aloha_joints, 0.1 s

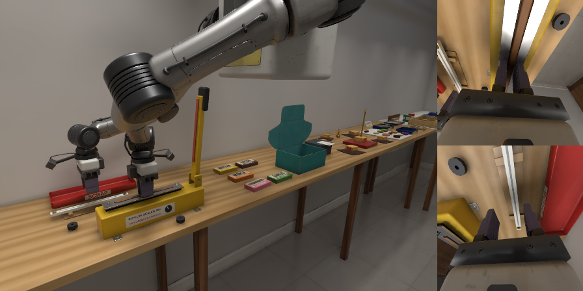R joints 28 33 -46 81 43 -82 17, 498 -273 91, 0 0 -100, 25 -97 0, 48. L joints 64 -11 -120 77 67 -63 -65, 334 -148 99, 0 0 -100, -24 97 0, 15. Torso joints 547. Base. Camera 414 623 461, -38 -88 -27, -92 39 1
[1.115, -0.194, -2.091, 1.350, 1.178, -1.093, -1.139, 0.16, 0.489, 0.580, -0.799, 1.422, 0.748, -1.437, 0.293, 0.51, 0.547, 0.000, 0.000, 0.000]

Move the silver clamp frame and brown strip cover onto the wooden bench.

[1.112, -0.194, -2.092, 1.347, 1.174, -1.088, -1.139, 0.00, 0.489, 0.581, -0.798, 1.423, 0.749, -1.437, 0.293, 0.51, 0.547, 0.000, 0.000, 0.000]
